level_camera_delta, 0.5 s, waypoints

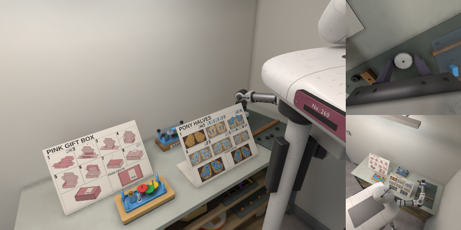R 381 702 1101, 0 100 0, -33 -1 94, 57. Base. Camera 730, -4 46 89, 100 9 0

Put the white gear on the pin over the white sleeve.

R500495500500500500476 B500500500
